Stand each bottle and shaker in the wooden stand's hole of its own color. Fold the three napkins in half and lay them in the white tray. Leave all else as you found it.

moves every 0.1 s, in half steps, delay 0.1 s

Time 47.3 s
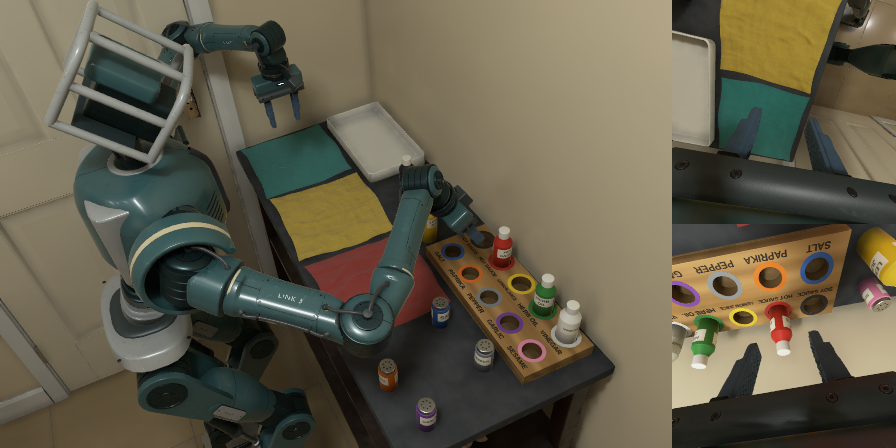C543 R544732484547585524454500589056e490702405 L445713566500600500408500461051e383675607

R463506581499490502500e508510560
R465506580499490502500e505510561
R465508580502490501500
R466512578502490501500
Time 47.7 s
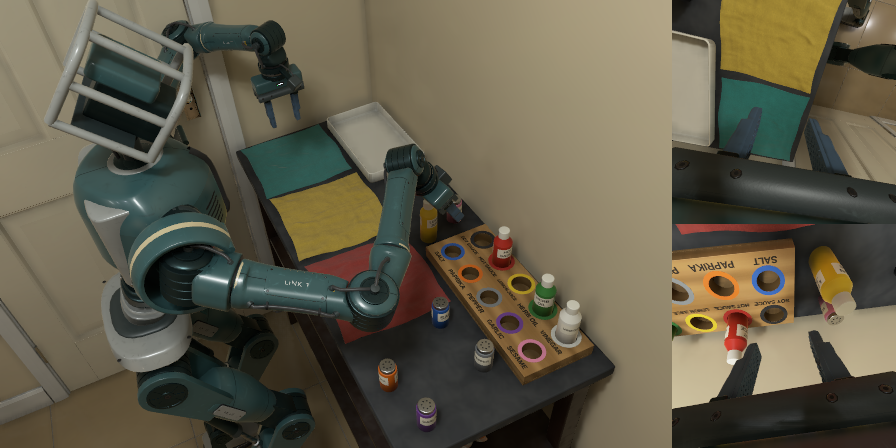C543 R536733502545585527448501585056e492704418 L445713566500600500408500461051e383675607

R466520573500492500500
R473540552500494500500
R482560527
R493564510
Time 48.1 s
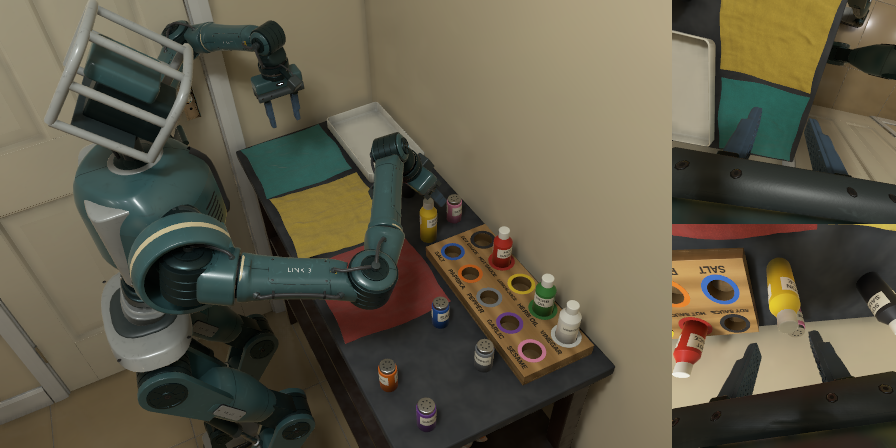C543 R528739519542586530442500581056e492706430 L445713566500600500408500461051e383675607

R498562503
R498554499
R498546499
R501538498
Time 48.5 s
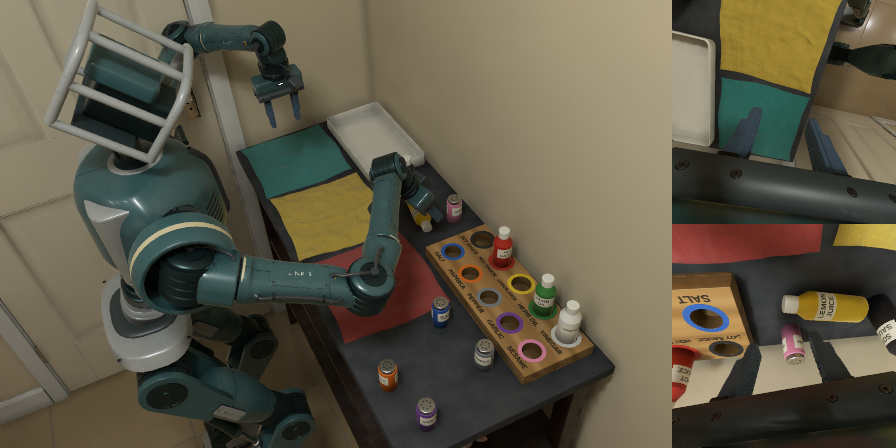C543 R527752521542586530441500581056e490712431 L445713566500600500408500461051e383675607

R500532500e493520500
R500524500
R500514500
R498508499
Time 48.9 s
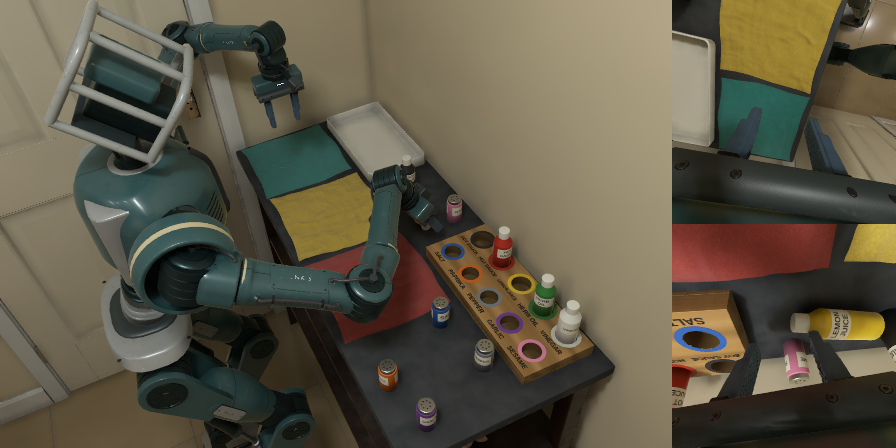C543 R527760521542586530442500581056e489716431 L445713566500600500408500461051e383675607

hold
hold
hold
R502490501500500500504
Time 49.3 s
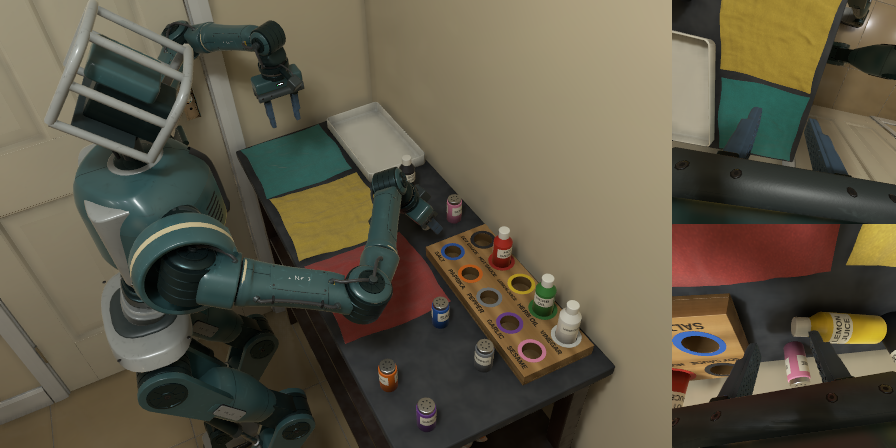C543 R527761521542586530441500581056e488716431 L445713566500600500408500461051e383675607

R505480503500500500506
R508480505
R510486507500498500500
R517492514501496498500
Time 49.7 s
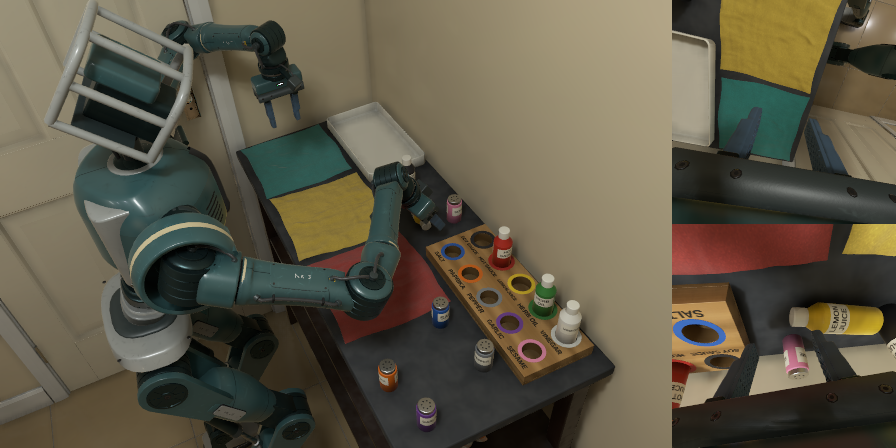C543 R528757521542586530441500581062e489714431 L445713566500600500408500461051e383675607

R523498523501494498500
R527500528502492497500
R531500530502492497500
R531502530502494497500
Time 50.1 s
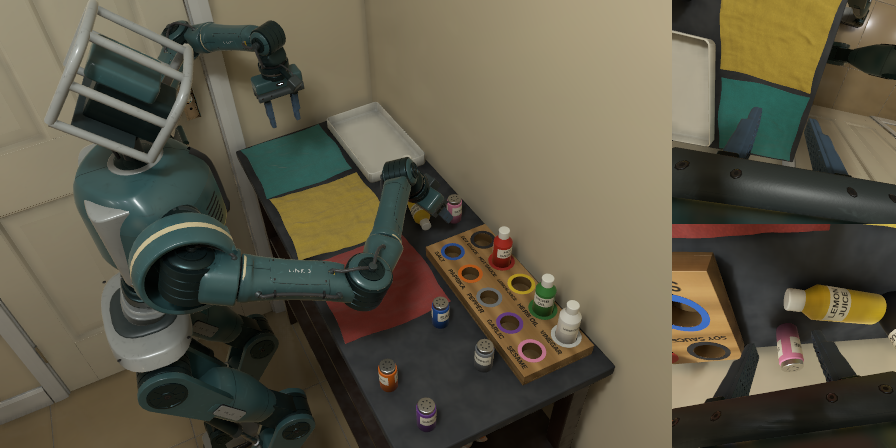C543 R533757527542584534437500578062e489713435 L445713566500600500408500461051e383675607

R530506527501498498497
R528514523
R525520521
R521522519
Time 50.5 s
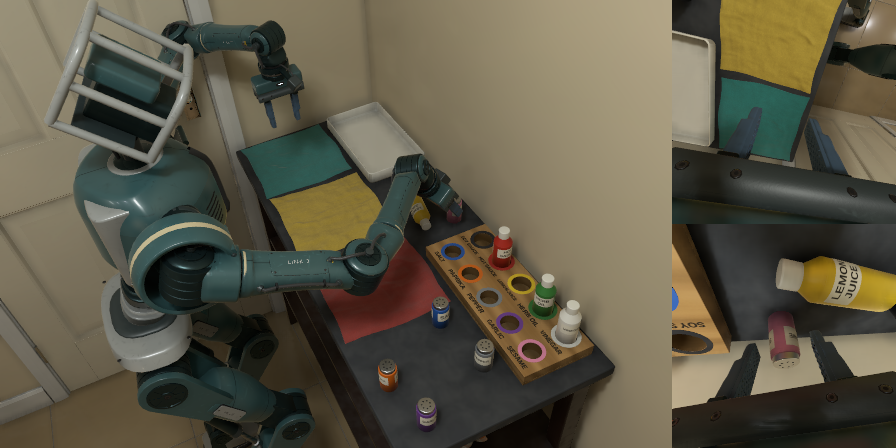C543 R540759532542584535436500577059e488712443 L445713566500600500408500461051e383675607

R516520515500498500497
R511516509
R507510504
R502506501
